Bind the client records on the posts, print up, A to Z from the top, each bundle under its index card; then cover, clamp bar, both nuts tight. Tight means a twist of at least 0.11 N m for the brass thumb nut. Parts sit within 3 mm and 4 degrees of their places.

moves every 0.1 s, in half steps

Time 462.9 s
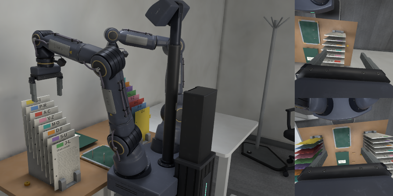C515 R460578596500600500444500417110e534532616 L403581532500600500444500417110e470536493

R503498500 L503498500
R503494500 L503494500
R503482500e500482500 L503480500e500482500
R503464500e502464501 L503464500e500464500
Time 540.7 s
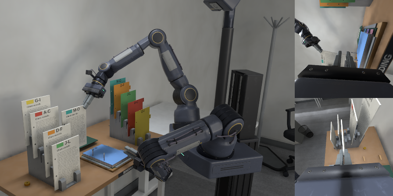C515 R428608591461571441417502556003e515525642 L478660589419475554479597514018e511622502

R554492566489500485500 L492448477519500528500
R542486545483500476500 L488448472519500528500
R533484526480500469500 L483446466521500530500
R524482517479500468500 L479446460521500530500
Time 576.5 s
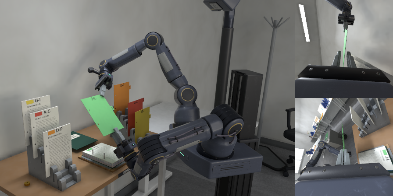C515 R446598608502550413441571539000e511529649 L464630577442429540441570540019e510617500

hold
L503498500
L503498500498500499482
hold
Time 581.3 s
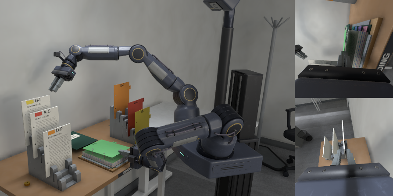C515 R390587586462571441417503556018e491544628 L471667593417505556505600497000e508611504

hold
R499506492 L501514498
R494516484 L501526498
R489526475 L503520500
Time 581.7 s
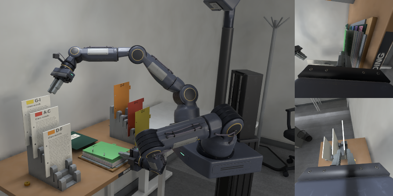C515 R389590584462571441417503556018e490545627 L471670593417505556505600497000e508613504

R487528474499500502500 L503506500
R492526477
R494516484
R500508490
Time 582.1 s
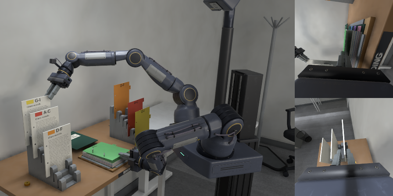C515 R386595580462570440417503556018e487548624 L471671593417505556505600497000e508614505

hold
hold
R503496500500500500482 L503498500500500500514
L501498498500500500507
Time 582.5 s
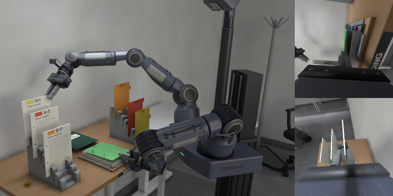C515 R386595579462570440417503556018e487549624 L471671593417506556505600497000e508614505

hold
hold
hold
hold
R503496500 L504498501
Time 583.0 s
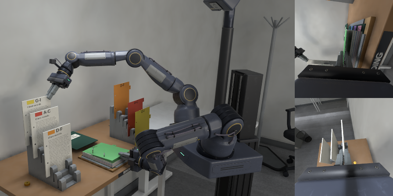C515 R386595579462570440417503556003e487549624 L471671593417506556505600497004e508614505

R503482500 L513498499
R505466503 L524498497
R519458521 L535496496
R535456544 L541490495502500504500
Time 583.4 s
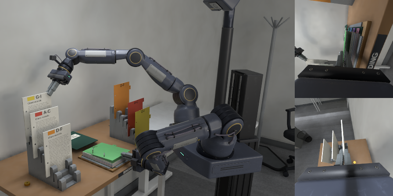C515 R387590581462571440417503556003e488546625 L475670592417506556505600497004e508615504

R548472564 L529474494510500514500
R557488578 L513460492515500523514
R561498583 L503454490519500528500
R562498586 L501450488521500530500
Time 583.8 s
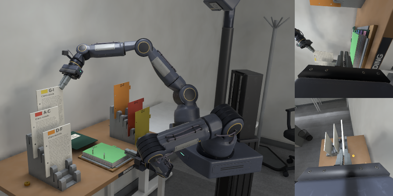C515 R397586595462570440417503556003e499535635 L479664591417492556493600505004e510618503

R564500582498500499500e548468539 L499450484521500530500
R567502575496500495500 L494450481519500528500
R573508549490498486500 L490452476519500528500
R576514527483498476500 L486450471520500531500
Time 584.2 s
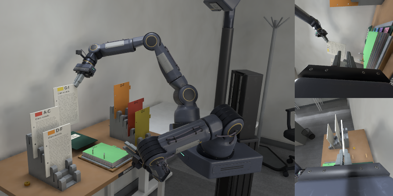C515 R412587613465570438418509556003e509529644 L477653587423463552470593521018e511620502

R571518504479500470500 L484452467520500531500
R566518490480500469500 L481452462521500530500
R562518483480498469500 L479452458519500528500
R562518483479498470500 L477454457519500528500
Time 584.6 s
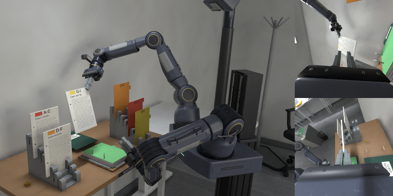C515 R426592613481566427422535552003e512528647 L473643579434440545450580533018e511620500

R560518484479500470500 L483464466515500523500e507506490
R559516486479500470500 L489476477510500514500e509510487
R559516486479500470500 L497486488505500506500
R559514486479500470500
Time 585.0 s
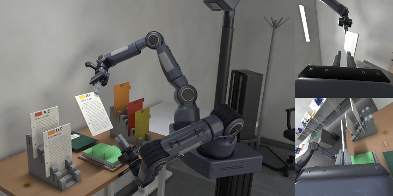C515 R439596610495557418433559545003e512528649 L470637574441430540442571539018e513621498

R547508489483500478500
R535506493489500485500
R518502496494498491500
R507500497 L501498498
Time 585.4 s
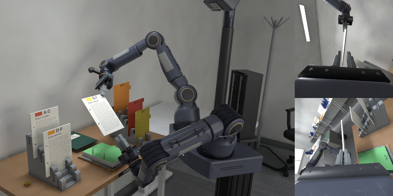C515 R446598608501550413441570540003e512529650 L470637574441429540442571540018e513621498

hold
hold
L497490505
L489482509
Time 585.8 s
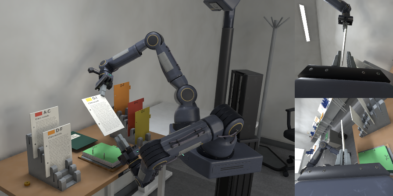C515 R446598608502550413441571539003e512529650 L469636574441429540442571540018e513621498

L481474513499498502500
L480472515
L485474514
L489480509
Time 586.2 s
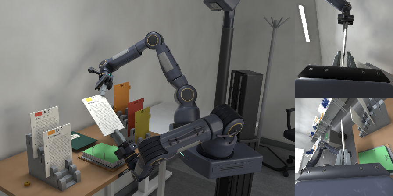C515 R446598608502550413441571539003e512529650 L465631577442429540441571539018e511618499

hold
hold
hold
L503498500500500500482
hold
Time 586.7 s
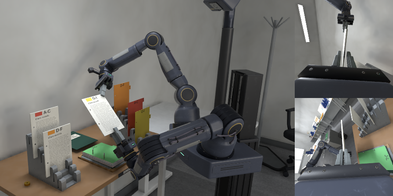C515 R446598608502550413441571539003e512529650 L464630578441429540441571539018e511617499

hold
hold
hold
hold
R503498500500500500515
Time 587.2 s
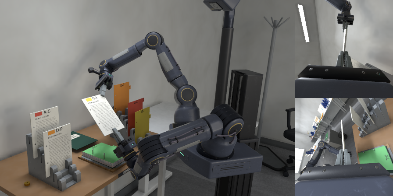C515 R446598608502550413441571539003e512529650 L464630578441429540441571539003e511617499

hold
hold
hold
hold
hold
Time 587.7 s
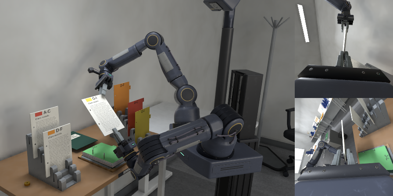C515 R446598608502550413441571539018e512529650 L464630578441430540441571539003e511617499

R503488520502500501500 L510508497498500499500
R504468557502500504500 L520524492496500495500
R509474563507500510500 L524536497490500486500
R518508530517498517500 L516536512485500477500
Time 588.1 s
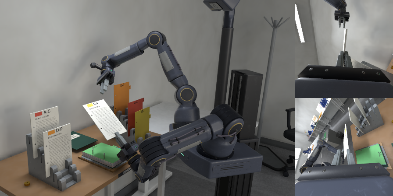C515 R447595618499553415438566542018e515528652 L467636578436437544447578534003e512618498

R521536498524498525500 L509534521481500472500
R524546487527498527500 L510534524480500469500
R524548487527498527500 L510536527479500468500
R524546487529498528500 L510538527478500469500
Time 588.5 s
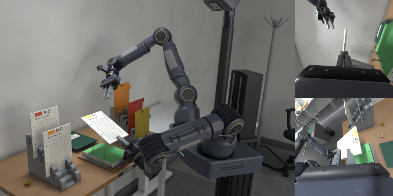C515 R451605616489568427426543552018e523523651 L469644583423461551468592521003e512614496

R523546489528496530500 L512540528478500469500
R523544489526496529500 L512542531480500469500
R523544489527498527500 L517550539480500469500
R521542491527498527500 L521558542479502470500
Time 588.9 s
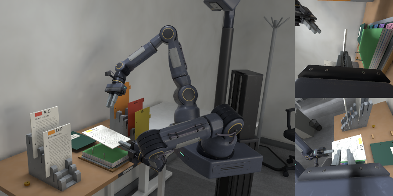C515 R455615614475577441419516556018e530520652 L471655591417489555491599506003e510611498

R519538491523498523500 L521556540483502473500
R515528493517500517500 L517544532488500479500
R511516495512500511500 L510526520491500489500
hold
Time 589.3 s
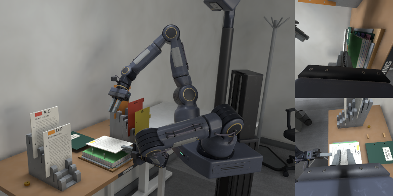C515 R458620612466580450417500556018e534519652 L474663597417505556504600496003e508612504

L504500501500500500500
L503498500
hold
R514492505496500502496 L498496496
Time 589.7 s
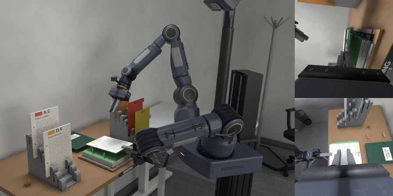C515 R458620612466580450417500556018e534519652 L474663597417506556504600497003e508612505

R534484514491500506500 L494498488
R557478531487500508500 L492498484
R574480548484500508506 L490498483
R576492562485500507500 L489498485
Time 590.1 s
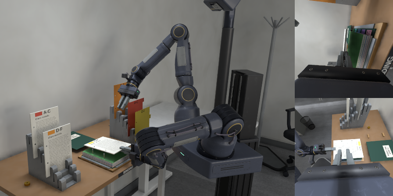C515 R468617619462573444417500556014e546518656 L472663594417505556504600497003e508610503

R571508573 L491498489
R564520580 L496498492
R564522585 L499500494
R562516586500500500500 L500504497
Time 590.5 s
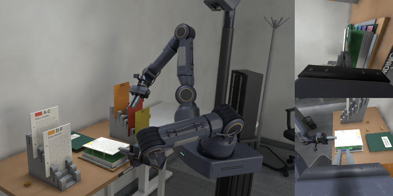C515 R482620636461570441417501556014e553518655 L471663592417505556504600497003e508609501

R562512586 L501506498
R562508589 L503508500
R562504589 L503508500
R562500589 L501508498
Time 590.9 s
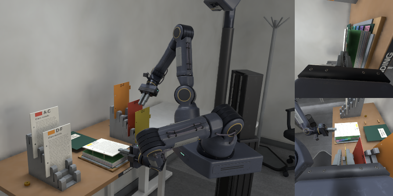C515 R497622657460570441418501557014e550518655 L471666592417505556504600497003e508611502

R565500588 L501506498
R557500578
R541500556
R527500534
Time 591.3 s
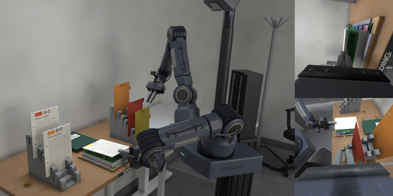C515 R507622672460570441417501556014e542520658 L470666592417505556504600497003e509612502

R514500515
hold
hold
R501514498 L503512500
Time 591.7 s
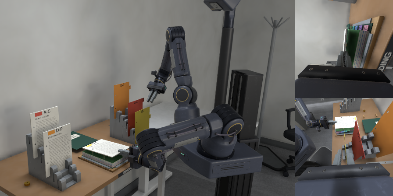C515 R508622673461571441417501556014e540520658 L470667592417505556504600497003e509612502

R500528500 L503524500
R502542501 L501518498
R502546501502500501500 L501504498
R503540500
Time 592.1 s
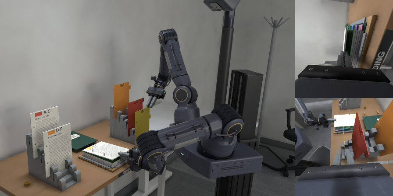C515 R507630674461571441417501556014e530525663 L470670592417505556504600497003e509614503

R501528498
hold
R503502500
hold
R503498500500500500486 L503498500500500500515
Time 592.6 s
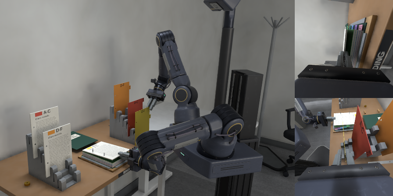C515 R507634673461571441417500556014e527527665 L470670592417505556504600497003e509614503

L503498500500500500506
hold
hold
hold
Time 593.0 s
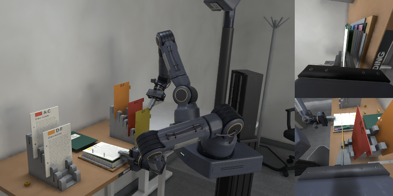C515 R507634674461571441417501556001e527527665 L471670592417506556505600496014e509614503

hold
R503490500 L507498497
R503474500 L517498497
R499454494 L530496496
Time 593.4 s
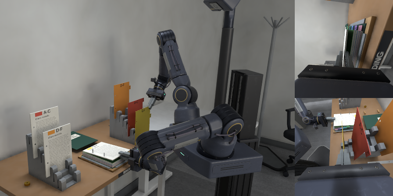C515 R507632674461571441417501556000e529526664 L472670592417506556504600496009e509614503

R493440485 L541494495502500501500
R480446463 L535484493506500509500
R459470434 L521468491513500519500
R444490416 L509456491517500527510
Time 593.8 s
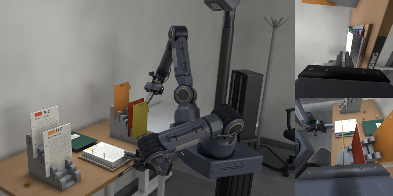C515 R502622666461571441417501556000e545519656 L478666591417497556498600501009e510617501

R441496411 L503452490519500528500
R443496411 L501452488519500528500
R442496409 L499452484521500530500
R442492409 L493452478521500530500
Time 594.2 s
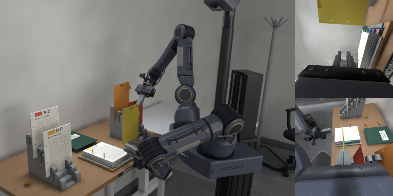C515 R489622647461571441417501556000e552518655 L478656589420472554477596515019e511620501

R440486408 L490452473521500530500
R444478413 L488452469519500528500
R441472411498500499500 L484452464519500528500
R440468418493500493500 L479452460521500530500
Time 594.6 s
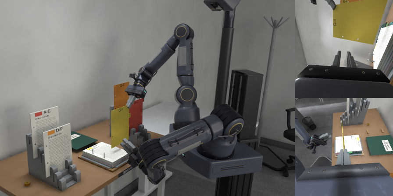C515 R476618628461571441417501556000e551518656 L475646582429449548457586528019e512621499

R438464429486500482500 L476452458521500530500
R441464445481500474500 L481458462517500524500
R448466463479500470500 L486470471513500519500
R459470475478500469500 L493482483508500513500
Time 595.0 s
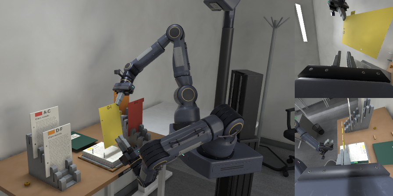C515 R464611616472570434419519555000e538519654 L471638575439432541444574538019e513621498

R462470481478500469500
R461472482478500469500
R461470482478500469500 L503498500
R461470482478500469500
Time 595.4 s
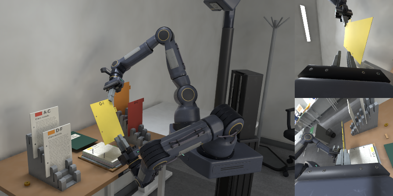C515 R454604611490562422428550548000e524523652 L470637573442429540441570540019e513621498

R461470482478500469500
R466472483481502474500
R475480487487502481500
R489486492491500489500
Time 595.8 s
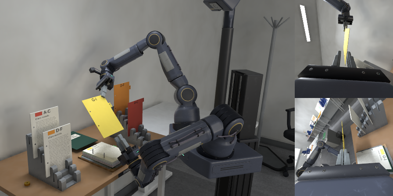C515 R446599608501552414440569541000e513528650 L470637573442429540441570540019e513621498

hold
R501496498
hold
hold
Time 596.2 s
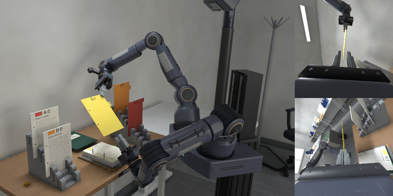C515 R446598608502550413441571539000e511529650 L470637574442429540441570540019e513621498

L495490504
L489482509
L482474512501500498500
L478472514
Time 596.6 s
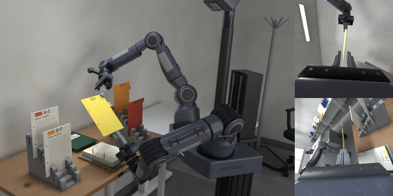C515 R446598608502550413441571539000e511529650 L466633576441429539442571540019e512619498

L484474513
L489482509
hold
L500496500
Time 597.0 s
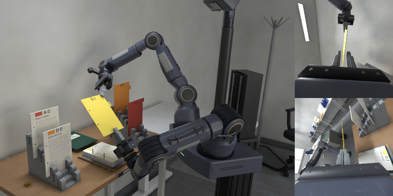C515 R446598608502550413441571540000e512529650 L464630577441429539442571540019e511617499

L503498500500500500482
hold
hold
hold
hold
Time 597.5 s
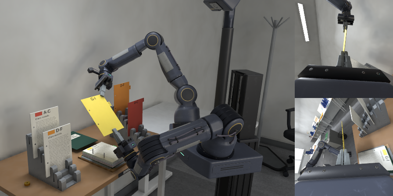C515 R446598608502550413441571539000e512529650 L464630578441429539442571540001e511617499

hold
R503498500500500500514
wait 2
L502498497
hold
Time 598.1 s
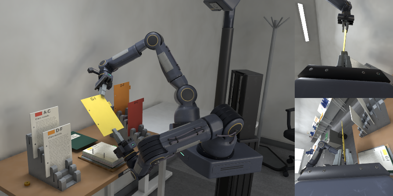C515 R446598608502550413442571539014e511529650 L464630577441429539442571540000e511617499

hold
R502496504 L506502499
R503478537502500501500 L515516496498500496500
R504466567504500505500 L523532495494500491500
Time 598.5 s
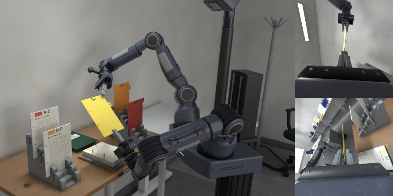C515 R445597611502550414441571540014e512529650 L465632577440430540443572539000e511618499

R513488551512500514500 L521538505487500481500
R521526512521498522500 L513536519481500474500
R524542490526496526500 L508534523479500470500
R524544487527496527500 L507534525478500469500e494472498
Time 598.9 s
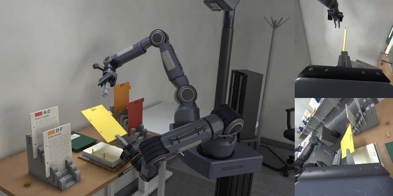C515 R449600617495561421432556547014e519525651 L468640580429447547457585530000e512616496

R523546489527498527500 L510536527476500468500e493472503
R523546489526498529500 L512538528479500468500e492474504
R524546487526498529500 L512544531479500468500e493482507
R523544489527498527500 L516548533478500469500e491488516
